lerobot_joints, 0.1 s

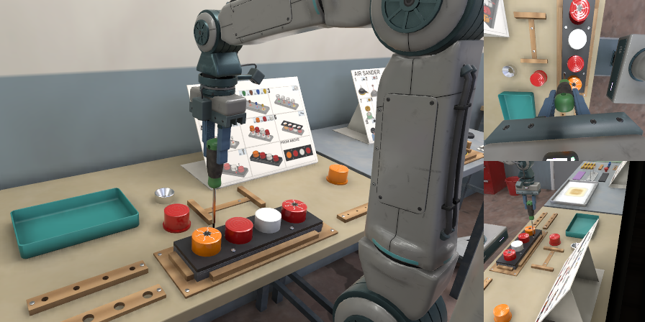R joints -9 0 -3 106 0 73 89, 447 35 1077, 1 0 -100, -99 -12 -1, 31. Torso joints 431. Base. Camera -117 388 1351, 74 -55 -40, -57 -82 6
{"j1.pos": -8.7, "j2.pos": 0.4, "j3.pos": -3.4, "j4.pos": 105.7, "j5.pos": -0.3, "j6.pos": 73.5, "j7.pos": 88.5, "grip.pos": 28, "t1.pos": 430.6, "forward.pos": 0.0, "left.pos": 0.0, "turn_left.pos": 0.0}

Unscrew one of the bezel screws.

{"j1.pos": -8.6, "j2.pos": 0.2, "j3.pos": -3.4, "j4.pos": 105.9, "j5.pos": -0.2, "j6.pos": 73.2, "j7.pos": 118.0, "grip.pos": 0, "t1.pos": 430.7, "forward.pos": 0.0, "left.pos": 0.0, "turn_left.pos": 0.0}
